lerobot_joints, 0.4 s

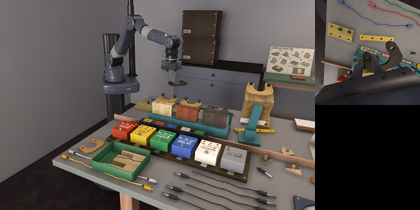R joints -30 49 51 0 80 35, 562 290 218, -1 0 -100, 10 100 0, 27. Torso joints 574. Base. Camera 1739 -101 578, -89 24 -38, 25 97 1
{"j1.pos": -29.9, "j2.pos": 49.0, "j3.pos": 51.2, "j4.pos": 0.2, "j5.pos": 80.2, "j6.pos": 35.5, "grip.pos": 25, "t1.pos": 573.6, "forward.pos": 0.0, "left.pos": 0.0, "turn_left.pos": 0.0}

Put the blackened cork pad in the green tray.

{"j1.pos": -29.9, "j2.pos": 49.0, "j3.pos": 51.1, "j4.pos": 0.2, "j5.pos": 80.3, "j6.pos": 35.5, "grip.pos": 18, "t1.pos": 573.6, "forward.pos": 83.4, "left.pos": -71.1, "turn_left.pos": -0.2}
